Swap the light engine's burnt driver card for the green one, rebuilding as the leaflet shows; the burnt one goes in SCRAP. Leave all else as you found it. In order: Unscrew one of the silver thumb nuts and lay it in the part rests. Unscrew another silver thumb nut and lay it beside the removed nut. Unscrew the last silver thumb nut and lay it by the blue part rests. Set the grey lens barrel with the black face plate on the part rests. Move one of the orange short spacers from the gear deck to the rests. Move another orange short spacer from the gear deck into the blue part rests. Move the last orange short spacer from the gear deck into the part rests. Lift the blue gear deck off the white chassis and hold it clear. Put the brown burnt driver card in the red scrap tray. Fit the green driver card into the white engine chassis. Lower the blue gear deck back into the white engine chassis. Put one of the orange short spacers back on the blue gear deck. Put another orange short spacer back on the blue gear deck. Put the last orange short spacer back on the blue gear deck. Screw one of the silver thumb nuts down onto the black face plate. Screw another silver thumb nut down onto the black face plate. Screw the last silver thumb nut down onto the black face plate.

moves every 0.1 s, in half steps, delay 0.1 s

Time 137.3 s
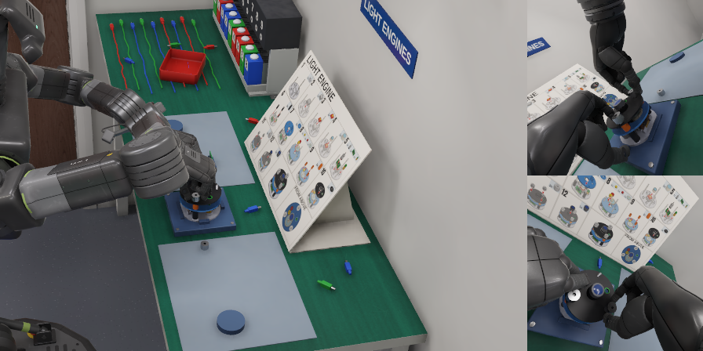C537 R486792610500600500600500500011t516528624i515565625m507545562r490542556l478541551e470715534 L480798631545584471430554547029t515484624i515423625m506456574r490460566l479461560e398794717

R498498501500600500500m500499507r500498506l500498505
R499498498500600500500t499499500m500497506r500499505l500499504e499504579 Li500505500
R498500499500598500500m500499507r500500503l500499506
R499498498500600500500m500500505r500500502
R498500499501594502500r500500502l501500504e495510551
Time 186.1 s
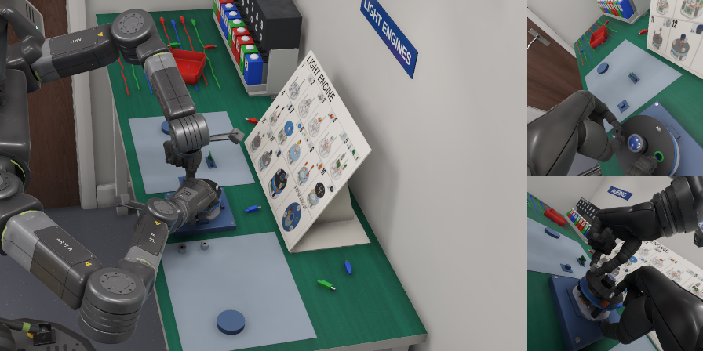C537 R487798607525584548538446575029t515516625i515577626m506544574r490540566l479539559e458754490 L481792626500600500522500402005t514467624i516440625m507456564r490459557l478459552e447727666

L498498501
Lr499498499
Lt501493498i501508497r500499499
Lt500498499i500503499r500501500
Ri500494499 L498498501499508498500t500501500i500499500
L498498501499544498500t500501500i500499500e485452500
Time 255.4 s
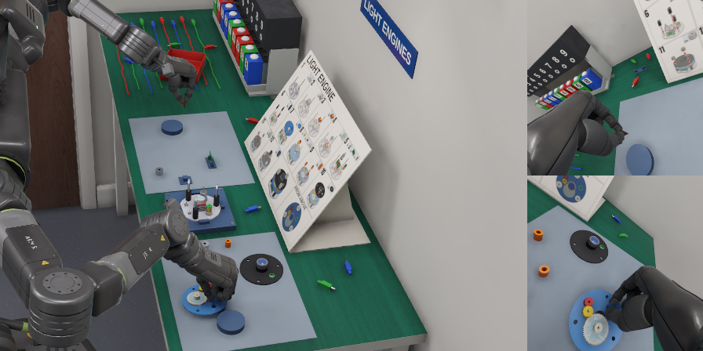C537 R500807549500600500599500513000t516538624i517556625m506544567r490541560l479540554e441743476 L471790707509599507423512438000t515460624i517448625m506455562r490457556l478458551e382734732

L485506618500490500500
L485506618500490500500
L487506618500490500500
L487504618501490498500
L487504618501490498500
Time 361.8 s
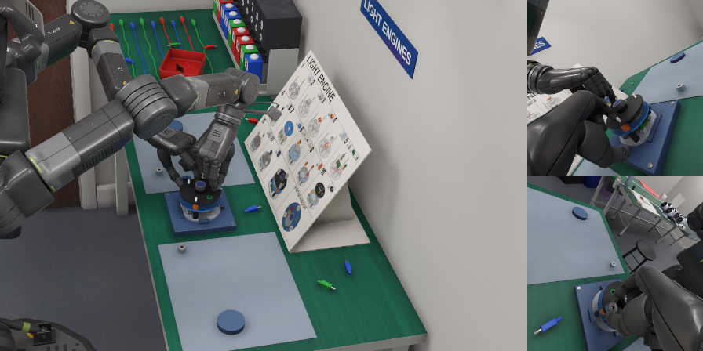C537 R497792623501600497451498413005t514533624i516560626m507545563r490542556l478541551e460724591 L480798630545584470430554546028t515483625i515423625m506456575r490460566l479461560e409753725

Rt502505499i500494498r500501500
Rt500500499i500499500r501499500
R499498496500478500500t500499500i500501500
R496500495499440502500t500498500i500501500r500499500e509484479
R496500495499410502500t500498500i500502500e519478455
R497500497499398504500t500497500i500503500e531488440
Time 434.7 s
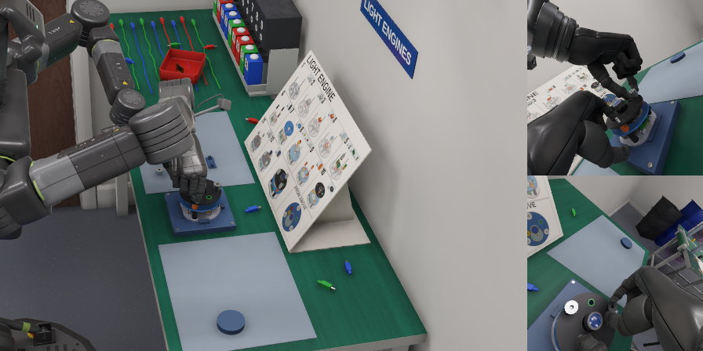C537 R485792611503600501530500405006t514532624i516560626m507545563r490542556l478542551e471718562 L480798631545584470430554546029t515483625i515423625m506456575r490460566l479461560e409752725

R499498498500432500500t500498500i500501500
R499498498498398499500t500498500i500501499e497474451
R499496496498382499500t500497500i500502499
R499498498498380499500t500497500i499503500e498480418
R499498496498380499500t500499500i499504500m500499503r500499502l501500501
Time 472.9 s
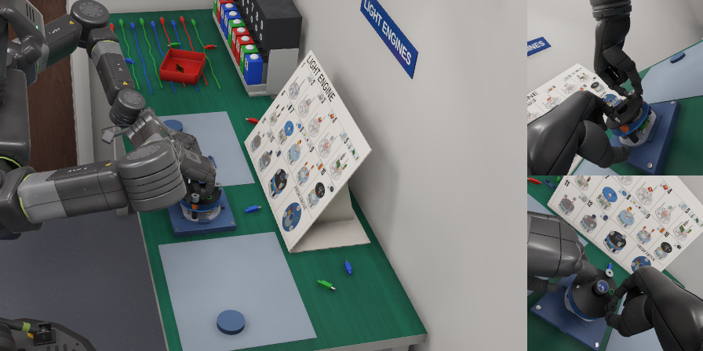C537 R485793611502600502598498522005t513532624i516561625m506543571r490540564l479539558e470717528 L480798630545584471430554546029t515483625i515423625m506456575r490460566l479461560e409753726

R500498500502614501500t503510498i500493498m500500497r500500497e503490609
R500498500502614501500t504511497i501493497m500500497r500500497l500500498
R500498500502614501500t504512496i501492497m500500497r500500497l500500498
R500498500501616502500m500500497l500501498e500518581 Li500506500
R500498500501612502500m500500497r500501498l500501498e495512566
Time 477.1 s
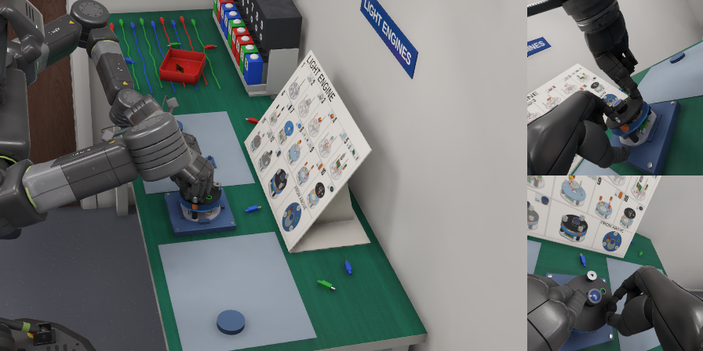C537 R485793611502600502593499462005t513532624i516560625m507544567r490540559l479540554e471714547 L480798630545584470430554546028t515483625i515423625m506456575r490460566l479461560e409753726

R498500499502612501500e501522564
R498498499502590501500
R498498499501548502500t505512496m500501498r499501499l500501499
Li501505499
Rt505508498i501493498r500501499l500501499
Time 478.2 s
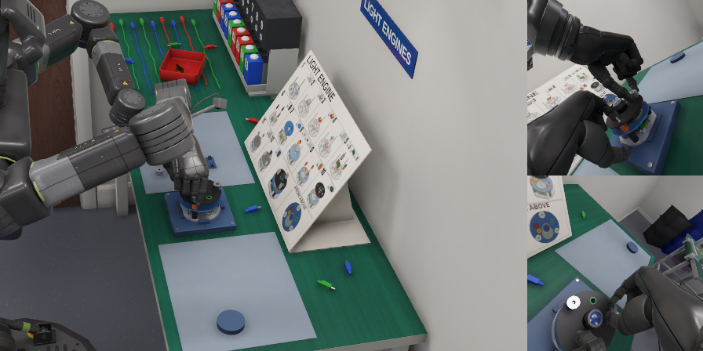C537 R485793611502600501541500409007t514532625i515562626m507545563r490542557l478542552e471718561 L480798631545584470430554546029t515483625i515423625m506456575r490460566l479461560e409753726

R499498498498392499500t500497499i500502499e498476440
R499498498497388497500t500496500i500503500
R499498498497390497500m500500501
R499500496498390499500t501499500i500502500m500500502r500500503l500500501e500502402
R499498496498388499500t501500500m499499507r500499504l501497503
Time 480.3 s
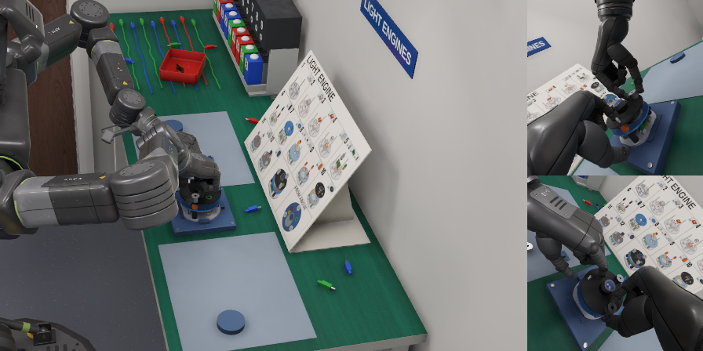C537 R485793611503600502574497568007t515530624i515560626m506544574r490540566l479539560e468719518 L480798630545584470430554546028t515483625i515423626m506456575r490460566l479461560e408753726

R498500499502594501500m500500497r500500497l501500497
R498498501502606499500t502511497m500500497r500500497e512474604
R498498501502610501500t503511497m500500497r500500497l501501498
R498498501502608501500m500500497r500500497l500500498e505486607
R498498499502610501500
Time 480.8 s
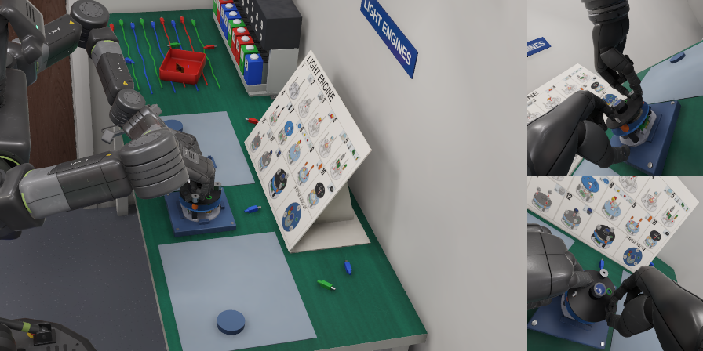C537 R485793611502600502600498502005t512532624i516559625m506544570r490540561l479540556e471715537 L480798630545584470430554546028t515483625i515423626m506456575r490460566l479461560e409753726

R498498499501608502500t506511497m500500497r500500497l500500498
R499498498501610502500e502516581
R500498500501608502500m500500497r500501498l500501498
R498498501502586501500 Li500504499
R498498499501546502500m500500497r499501499l500501498
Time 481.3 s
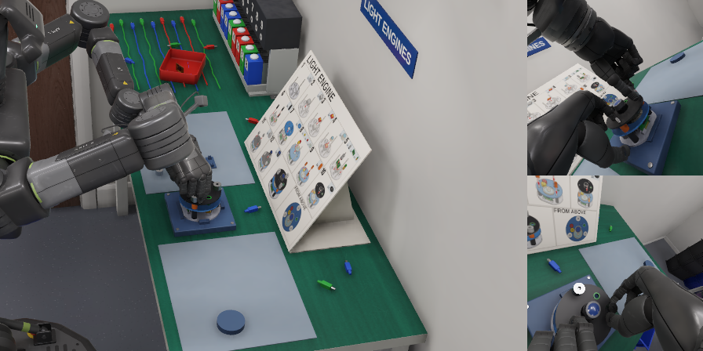C537 R485793611503600502561500421005t513532624i516559625m506544566r490540558l479540553e471717558 L480798630545584470430554546028t515483625i515423626m506456575r490460566l479461560e409753726

Rt503509498i501491497m500501498r499501499
Rt500508498i501490497m500501498l500501499
Rr500501499 Li500505500
Rr500502499
Rt500509497
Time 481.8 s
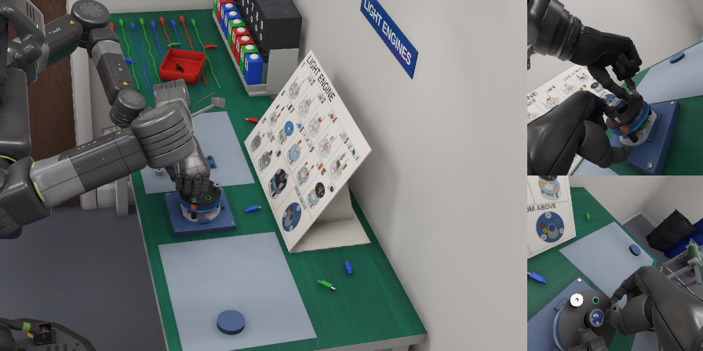C537 R486793611502600501544500410003t517534624i516559625m507545563r490542557l478542551e472719560 L480798630545584470430554546029t515483625i515423625m506456575r490460566l479461560e409753725

hold
hold
Li500506500
hold
hold
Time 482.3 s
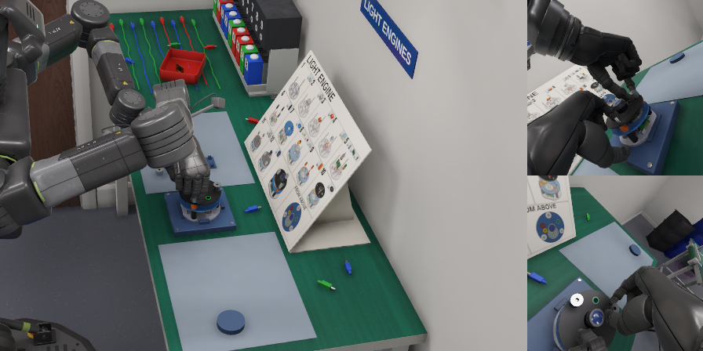C537 R486793611503600501544500410003t517534624i516559625m507545563r490543556l478542551e471719561 L480798630545584470430554546029t515483625i515423625m506456575r490460566l479461560e409753726

hold
hold
hold
Rt499508497i501490496 Li501506499
hold
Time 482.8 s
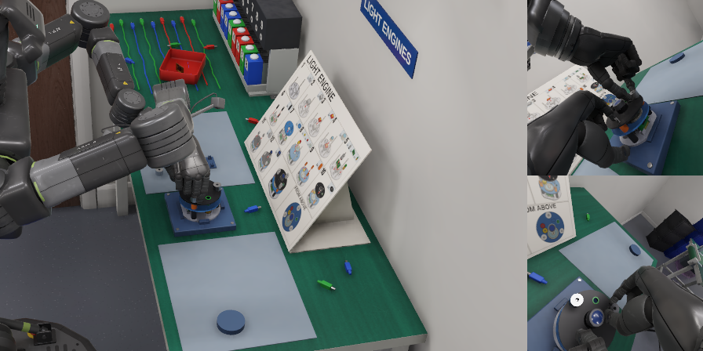C537 R486793611503600501544500410003t517534624i516559625m507545563r490543556l478542551e471719561 L480798630545584470430554546029t515483625i515423626m506456575r490460566l479461560e408753726

hold
hold
hold
hold
hold
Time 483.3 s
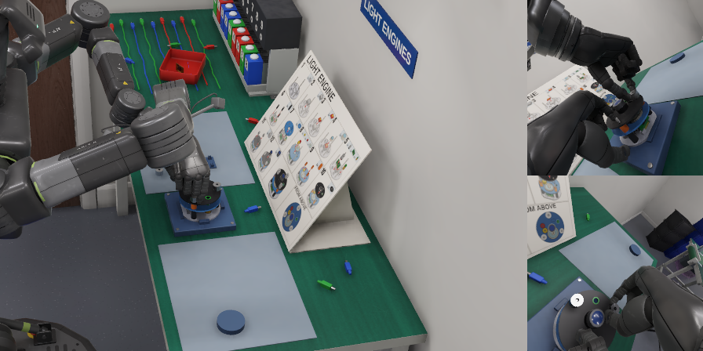C537 R486793611502600501544500410003t516534623i516558625m507545563r490543556l478542551e471719561 L480798630545584470430554546029t515483625i515423625m506456575r490460566l479461560e408753726

hold
hold
hold
hold
hold
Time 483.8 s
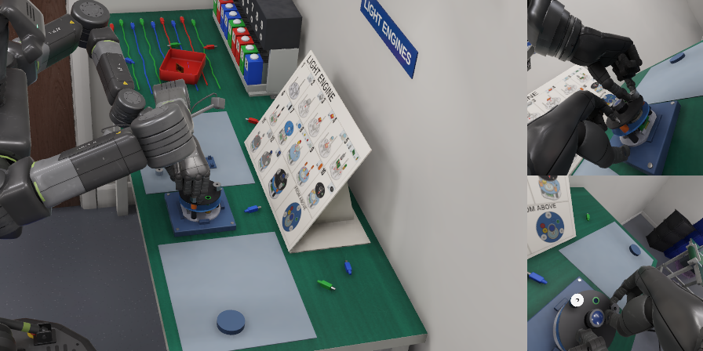C537 R486793611502600501544500410003t516534623i516558625m507545563r490543556l478542551e471719561 L480798630545584470430554546029t515483625i515423625m506456575r490460566l479461560e408753726

hold
Rt498509498
hold
Li500507500
hold
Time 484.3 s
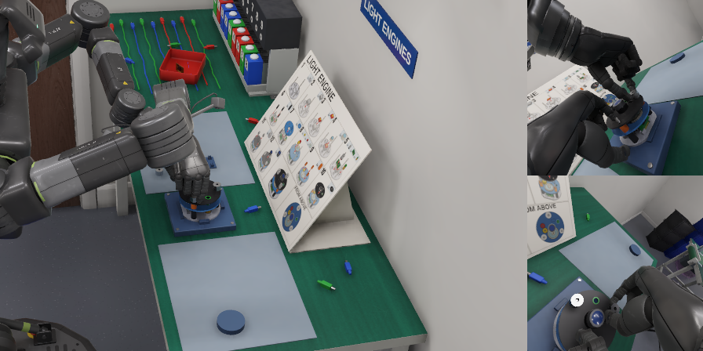C537 R486793611503600501544500410003t516534624i516558625m507545563r490543556l478542551e471719561 L480798630545584470430554546029t515483625i515423625m506456575r490460566l479461560e408753726

hold
Rt499505498i501494498 L500490500t500495500i500502500
Rt500501500i500499500 L499474502t500489500i500501500
Rt500499500i500501500 L492456523t500496499i501505499m500500499r500500499l500500499
Rt501498500i500501500 L485450542501496502500t500492498i501511498m500500497r500500497l500500497
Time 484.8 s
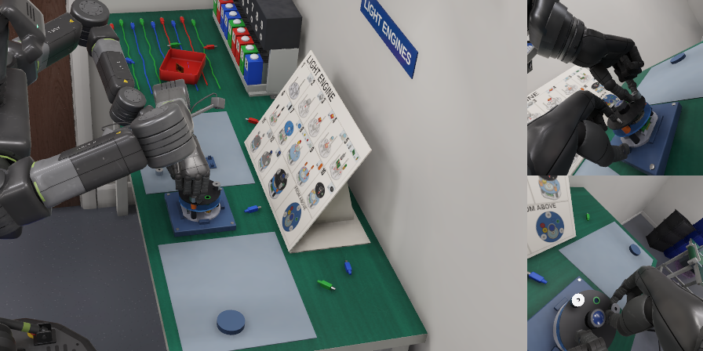C537 R485793611502600501544500410004t515533624i516559625m507545563r490543556l478542551e471719561 L480796631545584471429553546023t515479625i515425626m506456575r490460566l479461560e408751726

Rt500498500i500502500 L481464545500484506500t500493498i501513498l501500497
R498498499t500497500i500502500 L482486532499472513500t500498501i500502501m500500501r500500501l500500501
R499484496i500503500 L482504517498466517500t500500501i499500501e507484496
R501470496502498499500e492480494 L483508513498464517500t500500501i499500500m500500502r500500501l500500501
R499468496501486496500i499502500m500500501r500499501l500500501 L484510511498464517500t499500500i499501500r500500501l501500500
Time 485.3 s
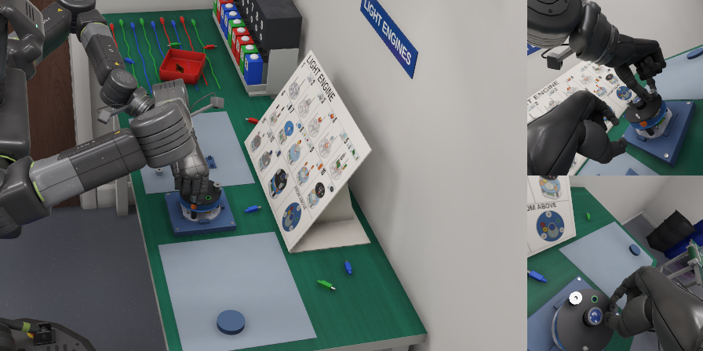C537 R485792611502600501544500410009t516530624i516563625m507545563r490543556l478542551e471719560 L476790640542588477419548534013t515472624i516433625m506457574r490460566l478461559e401744729

R498478499500474492500t499499500m500499505r500497503l501498503 L483510513500464516500t500497499i500503499r500500499
R496486499499464488500i499501500r500498506l500499503 L482512511500464516500t500501500i500500501r500500501
R498486499500462485500t499499500i500501500m500499507r500499506l501498505 L485510513500464516500t500501500
R497486497500460485500l500500503 L484510511498464517500
R497486497501460487500m500501504l500500503 L485510513498462517500
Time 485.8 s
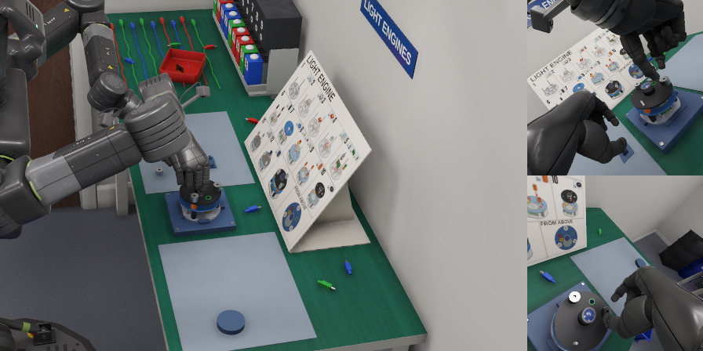C537 R485787611509600502563496422011t515529624i515565625m507544568r490540561l478540555e469713557 L472794644535593488407536506012t515472624i515434626m506457574r490460566l479461559e408743725

R496488495499460488500m500500502r500500502l500500502 L485510513498462517500e537486477
R498490492499460488500m500500502r500500502e492482471 L485510513500464516500
R499494490499460488500m500500502r500500502 L485510513500464516500
R501496487501460487500l500500501 L485510513500464516500
R500498485500460485500m499500502r500500501 L485512513498464517500
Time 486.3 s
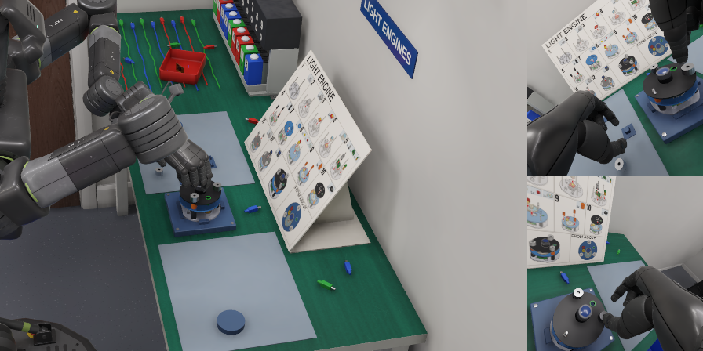C537 R485784610518598506585487448011t515528624i515566625m507544573r490541565l478540558e468709550 L468797648524597496406522475012t515472624i515434626m506457574r490460567l479461559e417740720

R502498485500460485500 L487510512498464517500
R500498485501460487500m500500501l501499501 L485510513498464517500
R500498485501460487500e496498447 L485510514498464517500e523498479
R502498483499460488500e493500446 L485512514498464517500e522498481
R502498485498460486500e492504442 L487510514500466516500e518500483
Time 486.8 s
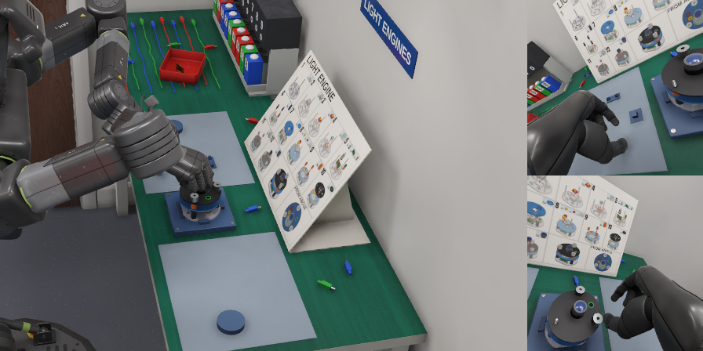C537 R486784607526596514595477480011t515528624i515566625m506544574r490540566l479539560e467708538 L464800652510600499416508446012t515472624i515434626m506457574r490460567l479461559e423741715

R502500485501460487500e494512435 L489510511499472513500e517498485
R502500485501460487500 L491504507500480508500e509490489
R502498483501460487500 L495500504e503490497
R500498484498460486500 L496498501501496502500
R500500485499462488500e491548415
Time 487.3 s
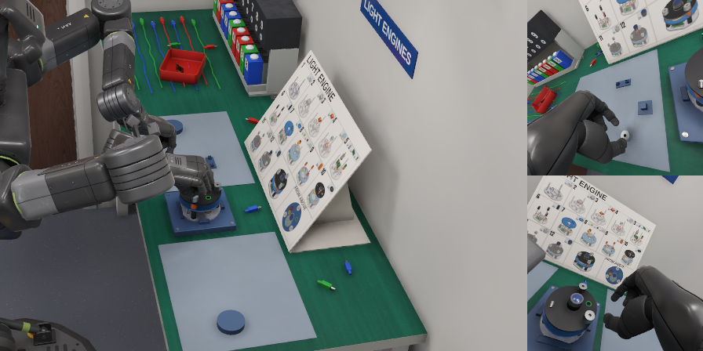C537 R487784604530592524593466514011t515528624i515566625m507544574r490540566l479539560e465711521 L461802654501600500429500430012t515472624i515434626m506457574r490460567l479461559e426739712

R501500487501460487500e489570408
R503502489501460487500e485576407
R501504489500460485500
R500508494500460485500e475556432
R499510498501460487500e475556440
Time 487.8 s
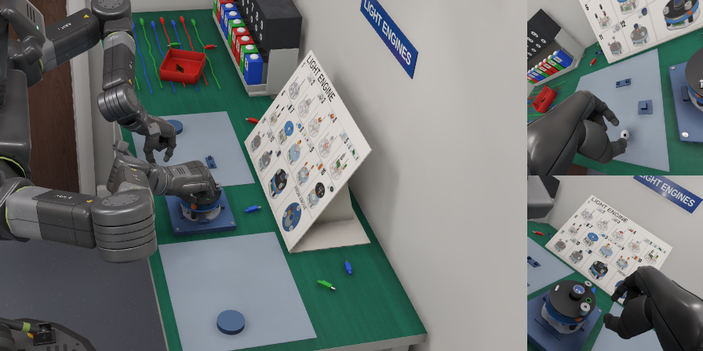C537 R488785601531589533579457544011t515528624i515566625m507544574r490540566l479539560e461725501 L461802654500600500429500429012t515472624i515434626m506457574r490460567l479461559e426739712

R499512498501460487500e475542453
R499510498501460487500e475528463
R499510498499460488500e478524467
R500508500499460488500e483518478
R498508499499468490500
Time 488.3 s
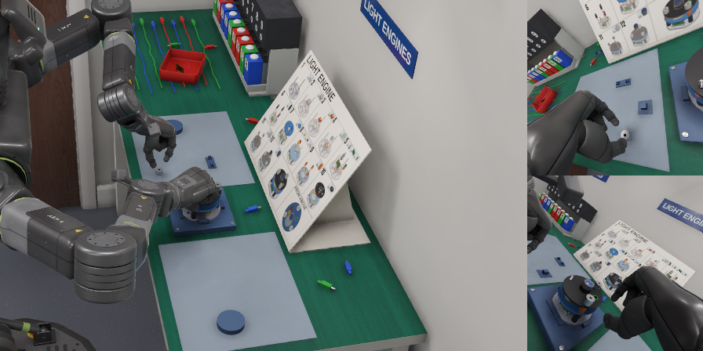C537 R488788601527586543554450567011t515528624i515566625m507544574r490540566l479539560e455734489 L461802654500600500429500429012t515472624i515434626m506457574r490460567l479461559e426739712

R498508499500478494500
R498502501501488498500
L498498501
hold
hold
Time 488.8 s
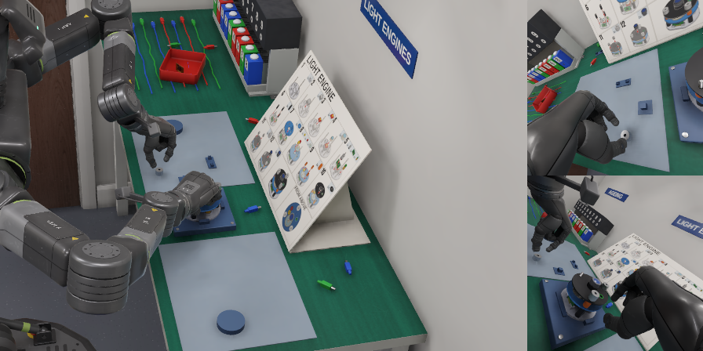C537 R488789601524585547539447576011t515528624i515566625m507544574r490540566l479539560e453736487 L461802654500600500429500429012t515472624i515434626m506457574r490460567l479461559e426739712

hold
hold
R497496503
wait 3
R496504509t500496500i500503500 L496508501
R494510516t500491500i500509500 L494516502
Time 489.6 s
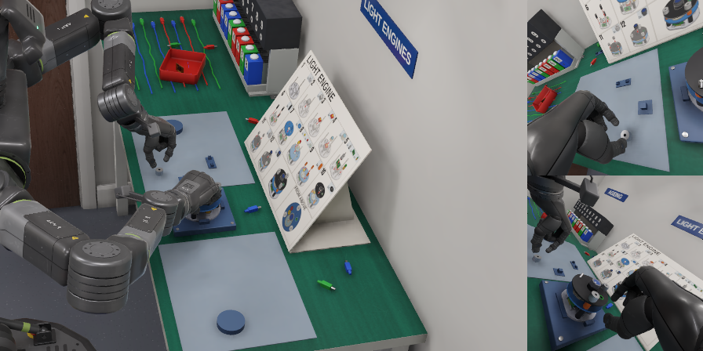C537 R488789602524585547539447575011t515528624i515566625m507544574r490540566l479539560e454736487 L461802654500600500429500429012t515472624i515434626m506457574r490460567l479461559e426739712

R493516521t500489500i499511500 L496524501
R493514521499500498500 L498524501
R493514521 L498522501
R493514521i500501500 L498518501500500500500
R495514514
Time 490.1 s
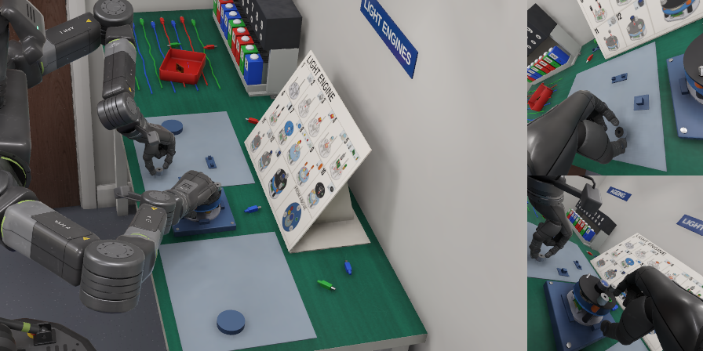C537 R487793606524585547539447576028t515517624i515577625m507544575r490540566l479539560e458739491 L461808654500600500429500429012t515472624i515434626m506457574r490460567l479461559e427743712

R497514505 L498502501
R498514501
R498514499
R498514501
R498514501
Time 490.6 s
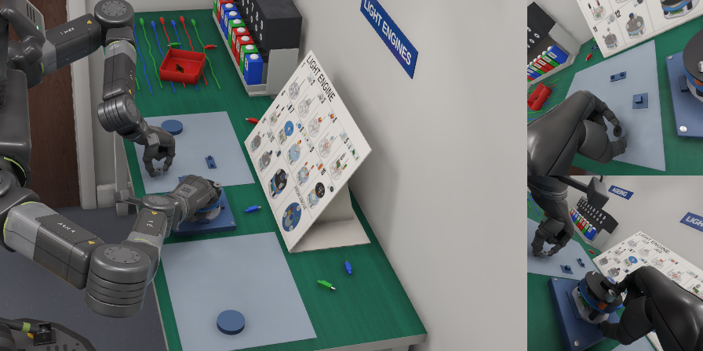C537 R487797607524585547539447576029t515517624i515577625m507544575r490540566l479539560e460743492 L461809654500600500429500429012t515472624i515434626m506457574r490460567l479461559e427744711

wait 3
Ri501497500
hold
Ri501497500
Ri501496500 Lt500498500i500504499
Lt500496500i500507499
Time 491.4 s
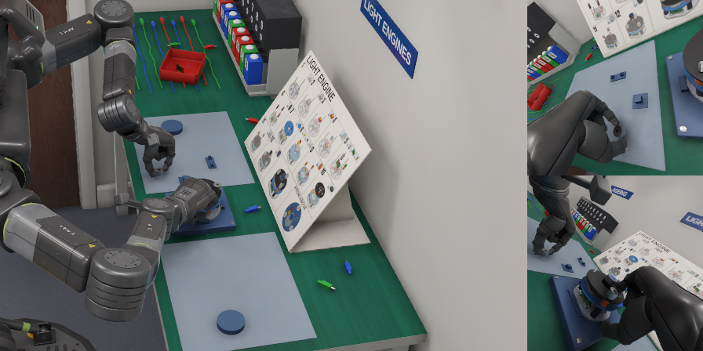C537 R487798607525584548538446575030t515517624i515578625m507544575r490540566l479539560e460745492 L461809654500600500429500429012t515472624i515434626m506457574r490460567l479461559e427744711

Lt500496500
Ri500496500 Lt500496500
Lt500499500i500501500r500500499
Ri500495500 Lt501495499i501505499m500500499r500500498
Lt501491497i502509497m500500497r500500497l500500497
Lt501490497i502511497r500500497
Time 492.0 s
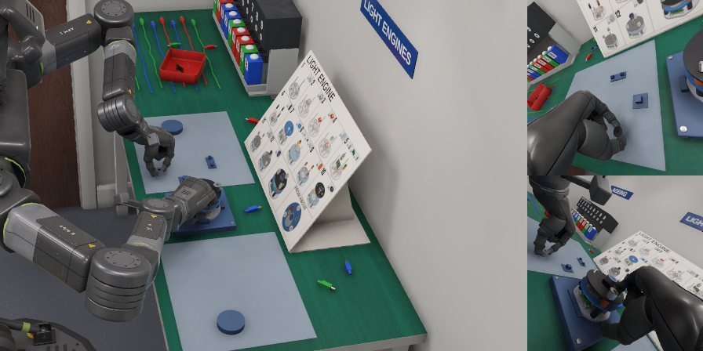C537 R487798608525584548538446575029t515517624i515578626m507544575r490540566l479539560e460745492 L461809654500600500429500429006t515469624i515439625m506457574r490460566l479461559e427744711

Lt501489497i502511497m500500497r500500497
Ri501495499 L498492501m500500497r500500497l501499498
L498482501i501511496m500500497r500500497l501499498
Ri501494499 L501470498500490500500m500500497r500500497l501499498e506468486
Ri501494500 L506464490500480500500m500500497r500500497l500500498e517450472
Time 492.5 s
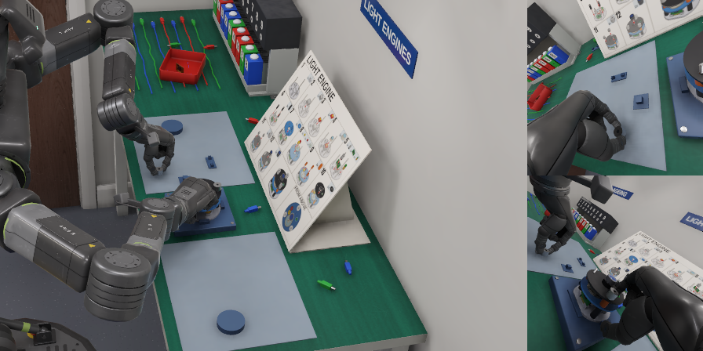C537 R487798608525584548538446575029t515517624i515578625m507544575r490540566l479539560e460745492 L461808654500600500429500429005t515468624i516441625m507456569r490460561l479460555e427743712

L513460480500470500500e528440453
L521458469500464500500m500500497r500499498l500500498e535444440
L525456464500460500500e536446434
L525460462501460502500e532446429
L525458462500460500500m500499498r500499499l500499499e526444430
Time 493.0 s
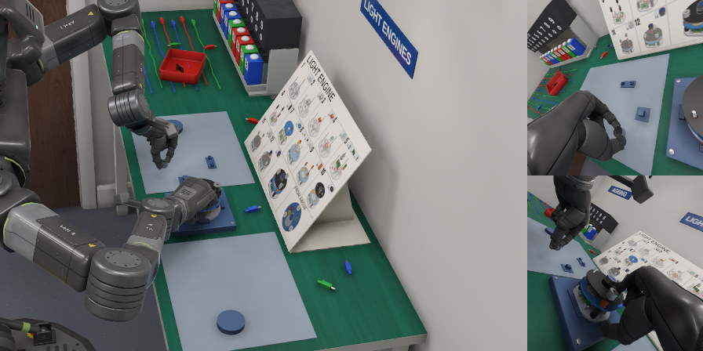C537 R487798608525584548538446575029t515517624i515577625m507544575r490540566l479539560e460745492 L465799649500600500449500414005t515468624i516441625m507456565r490459558l479460552e434730700

L525458462500462500500e518444429
L525458464500462500500e514450430
L525460462500462500500i502510497r499499499l500499499e515468436
L527466461500462500500e519488441
L528474459500462500500e523502440
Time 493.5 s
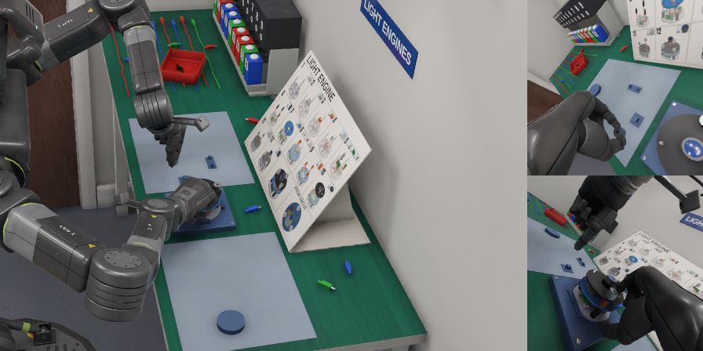C537 R487798607525584548538446575029t515517624i515577626m507544575r490540566l479539560e460745492 L471789639500600500481500402005t515468624i516441625m507455563r490458557l478459551e438718683

Ri500494499 L528486457500462500500e524510437
L529494457499464498500e524516437
L525498464499470498500e518512445
L516500475500480500500e514514461
L507498488500488500500e507508479
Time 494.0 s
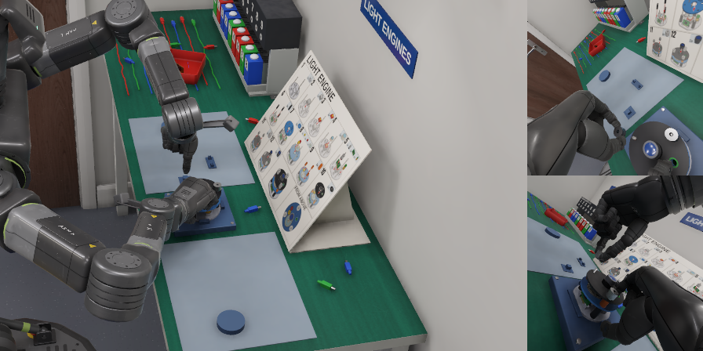C537 R487798608525584548538446575029t515517624i515577625m507544575r490540566l479539560e460745492 L479785628500600500512500401005t515468624i516440625m507455563r490458556l478458551e444720668

Ri501493500
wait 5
L499498502
hold
hold
Ri501494499 L499506502
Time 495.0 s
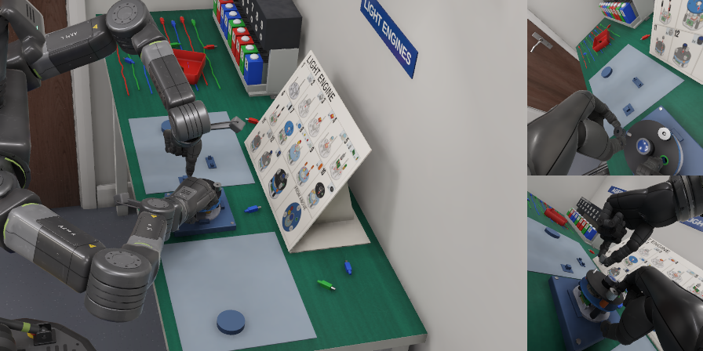C537 R487798608525584548538446575029t515517624i515577626m507544575r490540566l479539560e460745492 L480785627500600500517500402005t515468624i516440625m507455563r490458556l478458551e445720665

L499512504t502489497r500499499
L501516504
L501514504
L499512502
L499510502
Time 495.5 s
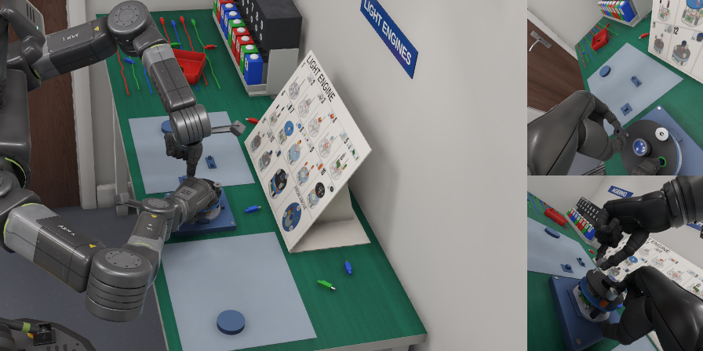C537 R487798608525584548538446575029t515517624i515577625m507544575r490540566l479539560e460745492 L481788627500600500518500402005t516468624i516440625m507455563r490457556l478458550e445722666

L499508502
L498508501
hold
L498502501
hold
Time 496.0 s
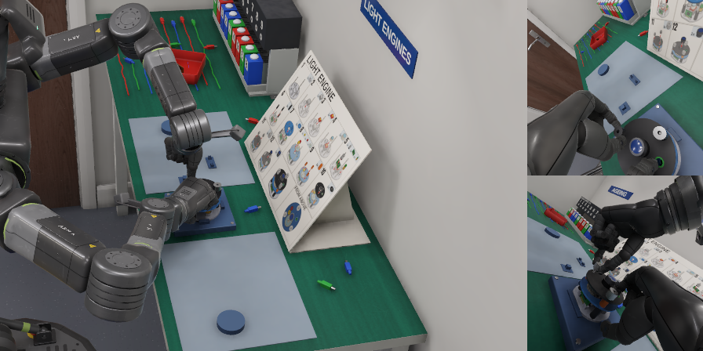C537 R487798608525584548538446575029t515517624i515577625m507544575r490540566l479539560e460745492 L481791627500600500518500402005t516468624i516440625m507455563r490457556l478458550e446724665

hold
hold
L496502501
L496506501e504512501
Le504512501
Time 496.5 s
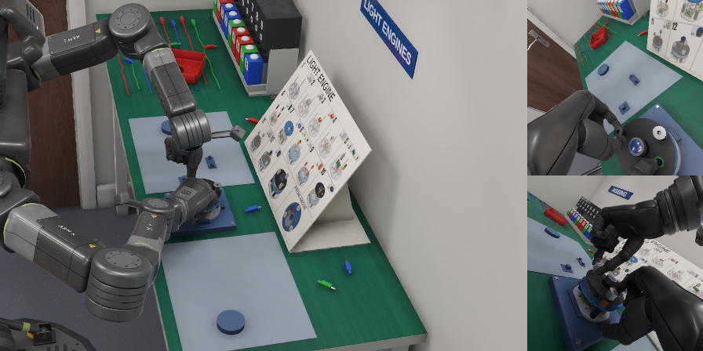C537 R487798608525584548538446575029t515517624i515577625m507544575r490540566l479539560e460745492 L481791627500600500518500402005t516468624i516440625m507455563r490457556l478458550e446724665

hold
Ri500493500
L499500502
hold
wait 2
L499498502500506500500
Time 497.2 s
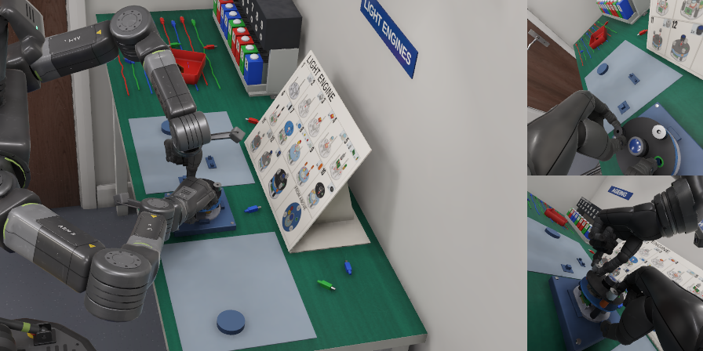C537 R487798608525584548538446575029t515517624i515577626m507544575r490540566l479539560e460745492 L481792627500600500517500402005t516468624i516441625m507455563r490457556l478458550e446725666

L499498502500538500500e494482508
Ri501493499 L499500502500574500500
L499498502500594500500e481470536
L498498501500598500500
L498498501500598500500
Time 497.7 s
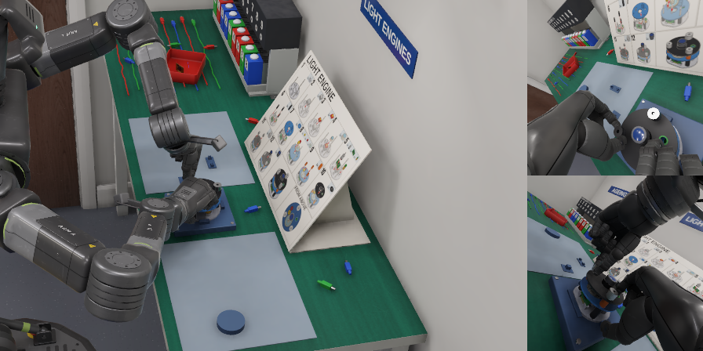C537 R487798608525584548538446575029t515517624i515576626m507544575r490540566l479539560e460745492 L481792628500600501468500405005t516468624i516441625m507455563r490457556l478458550e444721670

Ri501494499 L498500501500600500500e471486568
L498498501500600500500
L496498501500598500500
L496498501498600501500e458512588
L496500501498598501500
